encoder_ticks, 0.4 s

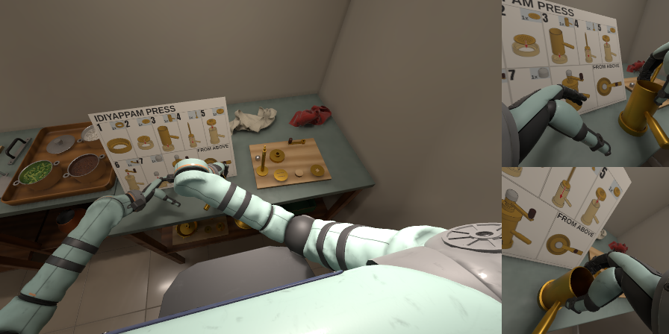R joints 28 -9 -43 90 29 -142 133, 405 18 112, -1 0 -100, 81 -59 -1, 50, tips 14 7 104, 20 70 105, 5 69 105. L joints 7 39 -25 98 86 -41 28, 417 156 77, -8 -76 -64, -99 11 0, 81, tips 13 7 104, 20 -86 105, 5 -86 105. Torso joints 362. Base. Head -13 54. Camera 76 -13 662, 55 -13 -83, -22 -98 1
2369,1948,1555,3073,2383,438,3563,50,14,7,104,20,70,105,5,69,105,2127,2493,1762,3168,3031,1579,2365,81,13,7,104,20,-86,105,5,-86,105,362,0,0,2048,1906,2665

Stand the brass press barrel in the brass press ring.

2366,1951,1552,3072,2383,441,3563,57,14,3,104,20,73,105,5,73,105,2126,2494,1763,3170,3031,1579,2365,81,13,7,104,20,-86,105,5,-86,105,362,0,0,2048,1905,2665
